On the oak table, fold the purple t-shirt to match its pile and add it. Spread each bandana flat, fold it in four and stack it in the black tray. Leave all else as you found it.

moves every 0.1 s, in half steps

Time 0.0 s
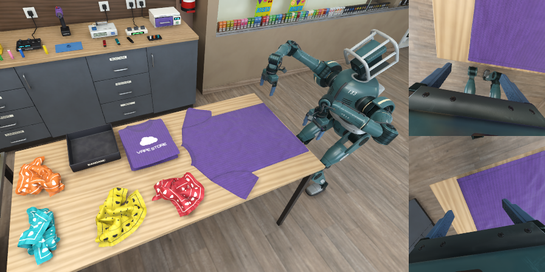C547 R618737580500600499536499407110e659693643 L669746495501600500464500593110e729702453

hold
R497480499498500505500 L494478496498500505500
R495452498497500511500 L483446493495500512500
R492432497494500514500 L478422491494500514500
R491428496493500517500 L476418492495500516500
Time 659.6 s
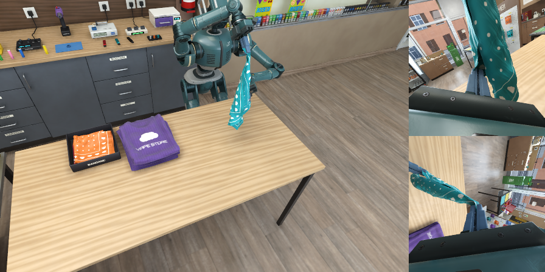C547 R562640514532567433547427450003e482643566 L578717522495503400417556506002e640723622

R494502501501500502500 L509498509504502500500
R490504503500498504500 L518494518508506503500e527476522
R488504504500496504500 L523492522509508504500e533470528
R488504504500496504500 L522490525509510504500
R486504503500496504500 L522490525509510504500
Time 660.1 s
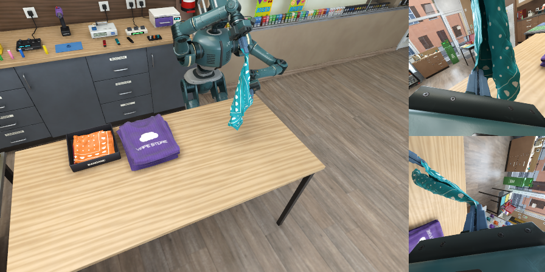C547 R560641515531568434550429451003e480643566 L582716527489509401416553514002e646718627

R485506506499494507500 L523488527510510506500
R486506507499494507500 L524488528512512505500
R486506507501494506500 L524488528512512505500
R485508510501494506500 L524486528512512505500
R483510511499494507500 L523484531513512504500
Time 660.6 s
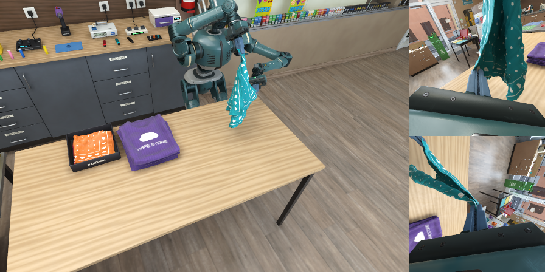C547 R556643517531570435557432454003e476644566 L589712535478518404416546528002e654709639

R484510513499494507500 L524482533515512503500
R484510513502494508500 L522482534515510503500
R483510515502494508500 L522480534518510500500
R484512517502494508500 L522478534521508496500
R482512518504492507500 L521474536521508496500e506436542
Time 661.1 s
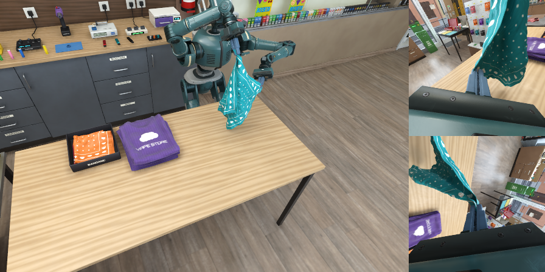C547 R552646521529572437565437457003e471644565 L595706544470532410418540542002e659694651

R481514521504492507500 L520474539522508495500
R481516523504494507500 L520470539522508495500
R479516524503494510500 L518468540522508495500
R480518526503494510500 L517468541522510495500
R481518528504494507500 L515468542523510497500
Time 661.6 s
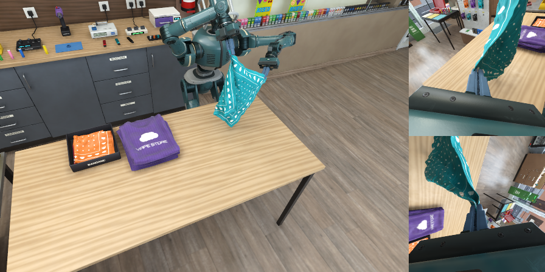C547 R546650527528576441572443460003e465646565 L601698555465551421423533555002e659683660

R480518531504492507500 L512468541525508496500
R480520531505492509500 L510468542524508494500
R481522532505494509500 L509470543520508492500
R482522534506494508500 L507472544520508490500
R482524534507492510500e480502506 L503472546520506485500
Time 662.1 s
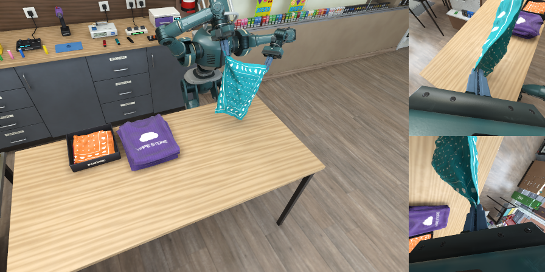C547 R541656536526580446578450463003e460648565 L603689567463568436430525567002e658679662

R480526535507492510500 L503470546519506484500
R479528538506494508500 L502472548519506484500
R480528540508494507500 L501472549519506484500e489468501
R480528540509494509500 L498476548519506484500e487464500
R480526540509492509500 L495478547518506486500
